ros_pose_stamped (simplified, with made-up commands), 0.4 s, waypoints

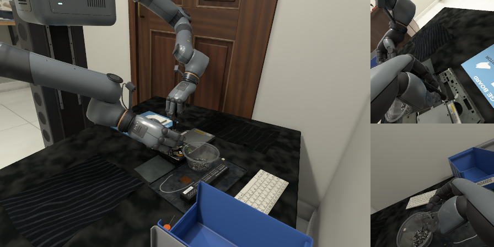R 546 -8 635, 30 81 -50, 94 -34 1, 9, tips 17 29 123, 25 64 125, 6 44 75, -13 40 67. L 412 150 611, -2 0 -100, -7 100 0, 8, tips 16 -34 123, 25 -58 124, 6 -59 124, -14 -43 56. Base. Camera 882 -469 960, -50 74 -44, 81 59 7
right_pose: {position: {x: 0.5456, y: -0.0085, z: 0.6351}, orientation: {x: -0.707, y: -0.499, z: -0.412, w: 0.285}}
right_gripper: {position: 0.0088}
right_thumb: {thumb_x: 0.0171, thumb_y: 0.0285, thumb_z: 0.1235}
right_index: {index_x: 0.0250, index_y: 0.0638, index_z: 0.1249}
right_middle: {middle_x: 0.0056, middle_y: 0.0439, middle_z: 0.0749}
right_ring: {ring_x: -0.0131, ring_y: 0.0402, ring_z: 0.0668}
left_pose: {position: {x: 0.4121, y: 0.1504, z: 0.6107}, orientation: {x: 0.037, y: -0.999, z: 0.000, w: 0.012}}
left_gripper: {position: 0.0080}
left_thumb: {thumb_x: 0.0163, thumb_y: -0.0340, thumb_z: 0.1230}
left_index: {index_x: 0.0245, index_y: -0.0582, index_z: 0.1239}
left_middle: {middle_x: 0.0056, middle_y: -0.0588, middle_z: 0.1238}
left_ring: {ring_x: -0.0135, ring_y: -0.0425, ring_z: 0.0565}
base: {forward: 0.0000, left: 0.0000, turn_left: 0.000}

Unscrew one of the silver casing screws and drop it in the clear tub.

right_pose: {position: {x: 0.5461, y: -0.0086, z: 0.6345}, orientation: {x: -0.707, y: -0.499, z: -0.412, w: 0.285}}
right_gripper: {position: 0.0083}
right_thumb: {thumb_x: 0.0170, thumb_y: 0.0288, thumb_z: 0.1234}
right_index: {index_x: 0.0249, index_y: 0.0640, index_z: 0.1249}
right_middle: {middle_x: 0.0056, middle_y: 0.0433, middle_z: 0.0745}
right_ring: {ring_x: -0.0131, ring_y: 0.0408, ring_z: 0.0665}
left_pose: {position: {x: 0.4122, y: 0.1527, z: 0.6065}, orientation: {x: 0.115, y: -0.993, z: 0.001, w: 0.008}}
left_gripper: {position: 0.0000}
left_thumb: {thumb_x: 0.0221, thumb_y: -0.0700, thumb_z: 0.1051}
left_index: {index_x: 0.0226, index_y: -0.0367, index_z: 0.1133}
left_middle: {middle_x: 0.0056, middle_y: -0.0403, middle_z: 0.1133}
left_ring: {ring_x: -0.0134, ring_y: -0.0424, ring_z: 0.0566}
